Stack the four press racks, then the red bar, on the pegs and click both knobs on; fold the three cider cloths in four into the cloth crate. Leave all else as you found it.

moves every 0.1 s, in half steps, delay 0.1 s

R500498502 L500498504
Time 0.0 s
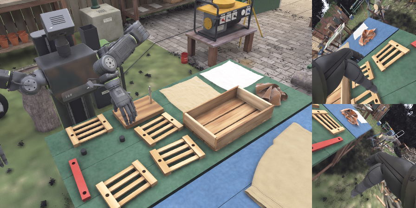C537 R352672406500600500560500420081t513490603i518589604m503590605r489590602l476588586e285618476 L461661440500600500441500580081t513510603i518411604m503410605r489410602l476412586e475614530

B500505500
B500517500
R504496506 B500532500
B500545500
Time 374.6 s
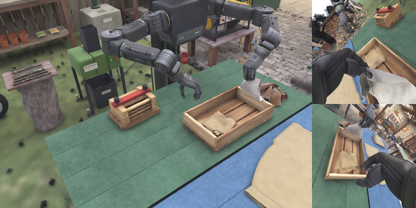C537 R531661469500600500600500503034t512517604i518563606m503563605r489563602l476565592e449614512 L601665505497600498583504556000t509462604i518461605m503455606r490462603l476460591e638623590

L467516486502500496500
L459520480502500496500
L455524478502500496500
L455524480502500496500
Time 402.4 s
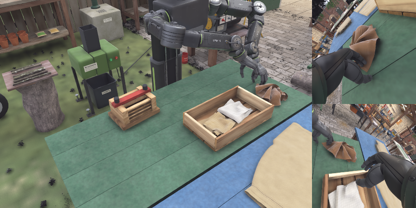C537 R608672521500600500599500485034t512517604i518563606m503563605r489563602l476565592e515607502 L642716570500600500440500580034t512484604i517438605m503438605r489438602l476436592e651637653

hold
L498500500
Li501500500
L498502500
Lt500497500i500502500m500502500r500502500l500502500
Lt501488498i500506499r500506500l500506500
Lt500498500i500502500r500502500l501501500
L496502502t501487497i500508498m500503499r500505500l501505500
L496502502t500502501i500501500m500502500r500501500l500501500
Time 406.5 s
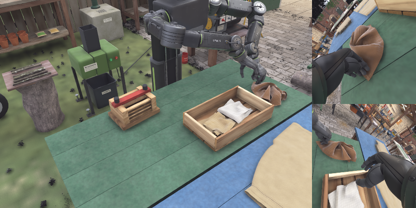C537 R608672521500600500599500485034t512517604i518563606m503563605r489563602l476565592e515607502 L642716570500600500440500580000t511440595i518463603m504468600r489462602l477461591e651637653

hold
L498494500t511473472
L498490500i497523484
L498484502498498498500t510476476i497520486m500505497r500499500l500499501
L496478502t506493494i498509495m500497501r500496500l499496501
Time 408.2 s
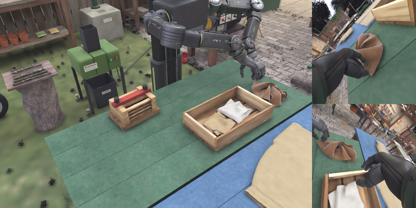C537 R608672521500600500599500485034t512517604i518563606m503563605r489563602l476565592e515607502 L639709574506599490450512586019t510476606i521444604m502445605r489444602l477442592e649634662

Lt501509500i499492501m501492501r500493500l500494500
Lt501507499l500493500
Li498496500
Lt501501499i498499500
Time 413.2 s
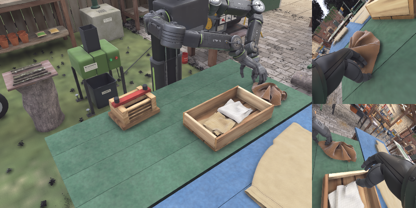C537 R608672521500600500599500485034t512517604i518563606m503563605r489563602l476565592e515607502 L641715571503600495454506589026t513480604i518441605m504441605r489441602l476440591e650636657

hold
Lt501493499i500504499m500502499r500505500l500505500
Lt502477493i500513497m500507498r500506500l500506500
Lt505463482i499520493m500511496
Lt505464480i499520492m500511496r500503500l501503500
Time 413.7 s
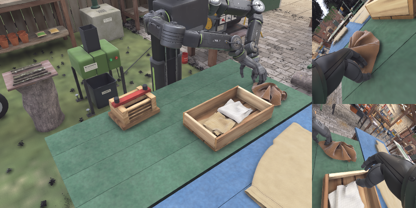C537 R608672521500600500599500485034t512517604i518563606m503563605r489563602l476565592e515607502 L641716571502600495454505589008t513468602i518449604m504445604r489446602l476444592e650636656

Lt505473481i499518491m500511496r500504500l501504500
L498500502t503481489i500517494m500506499
L498502500t502489495i500514495m500503500r500504500l500504500
L498504500t499522509i499494502m500490505r500496500l500496500
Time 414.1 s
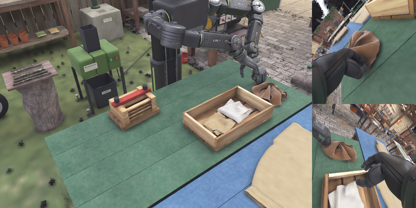C537 R608672521500600500599500485034t512517604i518563606m503563605r489563602l476565592e515607502 L641716571503600495454506589000t513453596i519452604m503455601r489450602l477448592e650636657

Li499492502
L498498500i499491502
Lt500512503i499491502m500494502
Lt500512502i499494501l500499500
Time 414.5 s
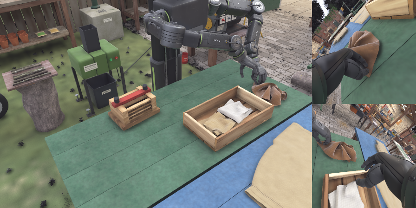C537 R607672521500600500599500485034t512517604i518563606m503563605r489563602l476565592e515607502 L641716571503600495454506589009t513468603i518446605m504448605r489446602l477444592e650636656

Lt500511502i500499501m500496501
Lt500511502i501502500
Lt500511502i501503500
Lt500506501i500505499m500501500r500502500l500501500
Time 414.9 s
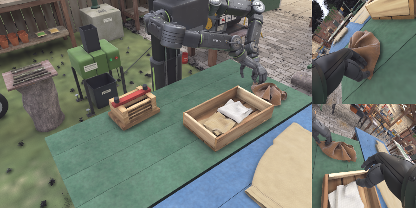C537 R608672521500600500599500485034t512517604i518563606m503563605r489563602l476565592e515607502 L641716570503600495454506589017t513474604i518444606m504444606r489445602l477444592e650636656

Lt501490497i500509497m500504498r500506500l500506500
L498506502t503471488i499517494m500510496
Lt506458474i499522489m500513494
Lt506466476i499518490m500511495
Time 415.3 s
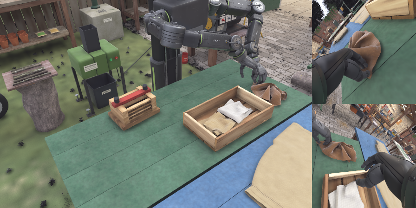C537 R608672521500600500599500485034t512517604i518563606m503563605r489563602l476565592e515607502 L641716571502600495454505589000t513461600i517454603m503450603r489451602l477449592e650636656

Lt500516506i500493503m500496503r500497500l500498500
Lt501516507m500496503r500498500l500499500
L498502502t501513506i500494502r500502500l500502500
Lt500505503i500497502m500499502r500502500l500501500
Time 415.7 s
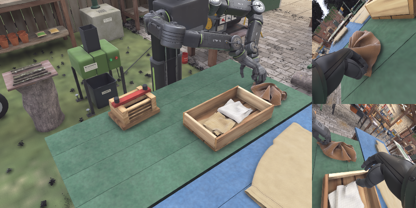C537 R608672521500600500599500485034t512517604i518563606m503563605r489563602l476565592e515607502 L641716571503600495454506589002t513466602i517452604m503451604r489449602l477448592e650636656

Lt500500501i500499501m500499501r500504500l500504500
Lt503480491i499511496m500505498
L500506500t507464475i499521489m501511495r500503500l500503500
Lt508463469i499524486m501513494l500502500
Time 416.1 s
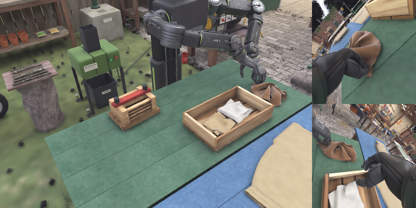C537 R608672521500600500599500485034t512517604i518563606m503563605r489563602l476565592e515607502 L641716571503600495454506589000t513459601i517454604m503453604r489453602l477452592e650636656

Lt509466468i499525485m501512494r500502500l500502500
L498502502t500513506i500496502m500497502l500501500
L498498500t500509506i500500502m499501502r500506500l500505500
Lt500507506l500505500
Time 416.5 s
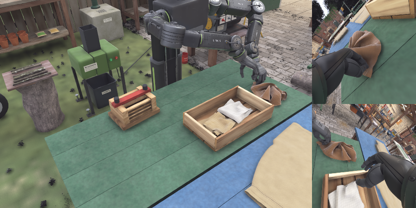C537 R608672521500600500599500485034t512517604i518563606m503563605r489563602l476565592e515607502 L641716571503600495454506589000t512457600i518454604m505454604r489455602l477454592e650636657

Lt501503503i500503501m499503501r500506500l500505500
Lt501499501i500505500m500504500l501503500
Li500506499m500505500
Li499507498m500506500
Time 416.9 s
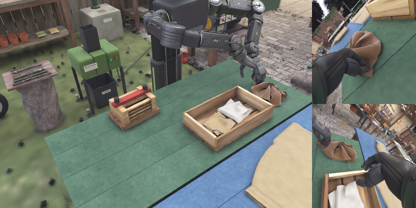C537 R608672521500600500599500485034t512517604i518563606m503563605r489563602l476565592e515607502 L641716570503600495454506589000t512461604i518455606m503456606r489462603l477459592e650636656

Lt501496499i499506498m500505499
L498504504t504473487i497516493m501507496
Lt509455468i496527485m502512492
Lt513450453i495532478m502515489
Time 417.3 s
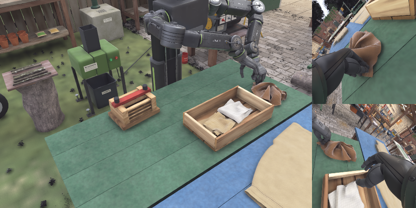C537 R608672521500600500599500485034t512517604i518563606m503563605r489563602l476565592e515607502 L642716570503600495454506589000t511458604i519458606m503459605r489462602l477460592e650636656

Lt512455456i494530479m502516490
L498502502t512462461m502512492
L498502500t511472471i496525482m501506496
Lt511473473i497523484
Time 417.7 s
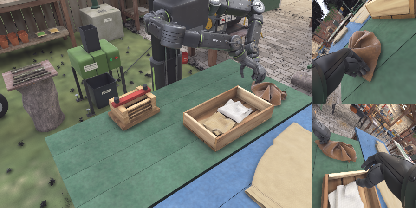C537 R608672521500600500599500485034t512517604i518563606m503563605r489563602l476565592e515607502 L642716570503600495454506589000t510440594i517465602m504467600r489462602l477460592e650636656

L498502500
Lt512473472
L498504500i497523483
hold
hold
Li497522484
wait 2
L498496502
L498488502t512474473m501506497
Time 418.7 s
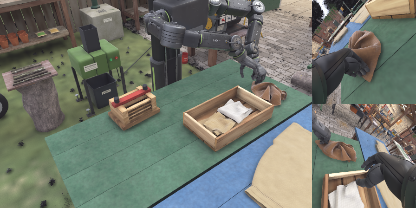C537 R608672521500600500599500485034t512517604i518563606m503563605r489563602l476565592e515607502 L642716570503600495454506589000t510440595i517466602m504467600r489463602l477460592e650637656

L498482502500502500500t509483485i498515490m500502499r500497500l499498500
L498476500t505502501i499503499m499496503r500496500l500497500
L498478500500504500500t502526509i501489503m498486505r499490500l499492500
L498480500502504502500t502522509i500493502m499491505r500496500l500497500
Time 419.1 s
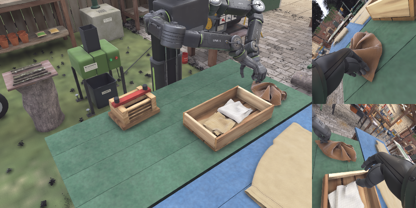C537 R608672521500600500599500485034t512517604i518563606m503563605r489563602l476565592e515607502 L642713570502600495455505589000t510443596i517459605m504466601r489458602l477457592e650635657

L498484500502504502500t503526508i501491501m499486504r500493500l500494500
L498488500502504500500t502521509i500497500m499489505r501500500l500499500
L498492500502504500500t501526510i501492499m498485504r500495500l500494500
L500494498500504500500t500522511i501496498m498486506r501500500l500499500
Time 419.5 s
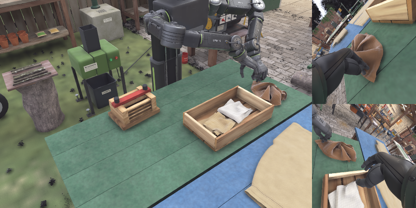C537 R608672521500600500599500485034t512517604i518563606m503563605r489563602l476565592e515607502 L642711570502600496457504590000t511445595i518460605m504467598r489454602l476452592e651634658

L500494498500504500500t499528511i503487499m497480506r500494500l500494500
L500494498500504500500t499524511i503490501m497485507r500501500l501500500
L500496500500504500500t498529511i504485502m498481506r500495500l500495500
L500498500500504500500t498522508i502492502m498491504r500500499l501500500
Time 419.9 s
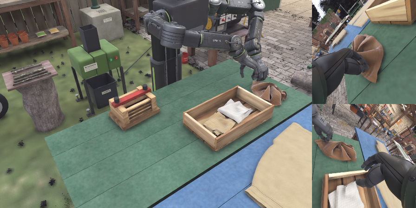C537 R608672521500600500599500485034t512517604i518563606m503563605r489563602l476565592e515607502 L642710570501600496460504591000t512453601i520456601m502456602r489451602l477449592e651633658

Lt498524506i502489502m500488502r500494500l500494500
L498498500500502500500t500517501i501488501m500489501r500490500l500491500
Lt500515499i500487501m501487500l500488500
Lt501510499m501491500r500491500
